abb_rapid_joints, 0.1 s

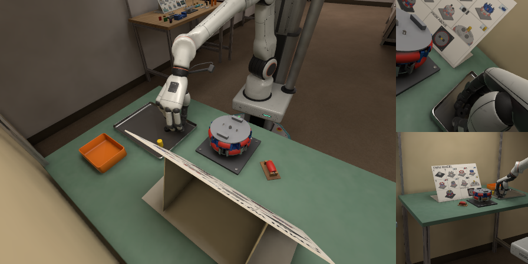R joints 24 7 107 20 44 -63, 621 -154 24, 0 0 -100, 99 14 0, 13, tips 21 51 175, 33 86 177, 9 86 177, -15 61 79, -31 59 72. Torso joints 299. Camera 1068 231 555, -59 -40 -71, -52 85 -5
MoveAbsJ [24.0,6.9,106.9,19.6,44.0,-63.2], vmax, fine, tool0;
g_MoveTo 13.4;
Set_thumb [21.1,51.1,175.3];
Set_index [33.3,85.7,177.2];
Set_middle [8.8,86.1,177.4];
Set_ring [-14.7,60.8,79.2];
Set_little [-31.2,59.5,72.0];
Set_torso [299.2];

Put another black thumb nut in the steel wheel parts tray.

MoveAbsJ [24.0,7.0,106.9,19.5,43.9,-63.2], vmax, fine, tool0;
g_MoveTo 0.1;
Set_thumb [21.1,53.1,174.8];
Set_index [33.3,85.2,177.2];
Set_middle [8.8,85.1,176.9];
Set_ring [-14.3,60.6,79.5];
Set_little [-30.5,59.4,72.0];
